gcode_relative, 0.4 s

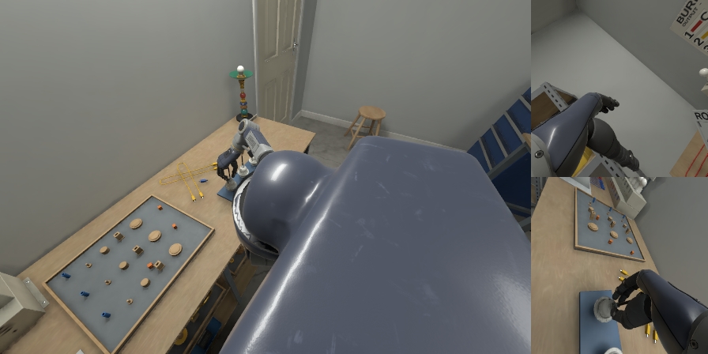R 414 -579 107, 0 0 -100, 71 70 0, 13, tips 15 33 124, 24 61 125, 7 61 126, -10 40 66, -21 39 60. L 398 457 393, 34 71 -62, -45 -46 -77, 96, tips 15 12 123, 21 -106 124, 4 -106 125, -13 -107 122, -28 -104 102. Base. Head -70 46. Camera 60 -77 721, 23 -65 -72, -94 -34 0

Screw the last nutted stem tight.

T1 G91 G1 X-0.3 Y1.5 Z0.1 A0.1 B0.0 C-1.5 S1.5
T1 M100 (thumb) 0.0 4.9 0.0
T1 M100 (index) 0.1 -6.8 0.1
T1 M100 (middle) 0.0 -7.0 0.1
